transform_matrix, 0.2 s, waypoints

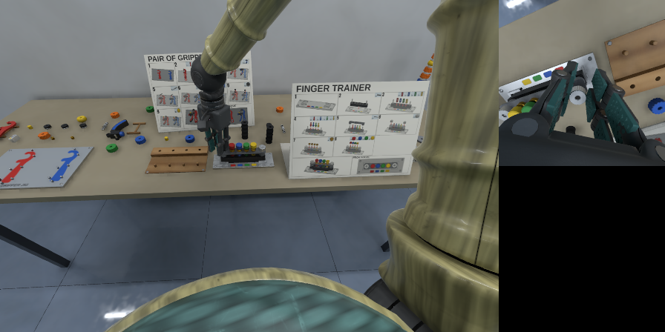R 633 -74 93, 1 1 -100, 78 63 1, 24. Base. Head -17 46. Camera 127 -24 511, 66 -20 -72, -29 -96 0
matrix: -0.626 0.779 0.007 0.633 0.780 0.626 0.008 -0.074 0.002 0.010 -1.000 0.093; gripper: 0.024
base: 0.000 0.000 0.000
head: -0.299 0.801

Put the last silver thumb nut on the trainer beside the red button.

matrix: -0.626 0.780 0.007 0.634 0.780 0.626 0.008 -0.073 0.002 0.010 -1.000 0.089; gripper: 0.020
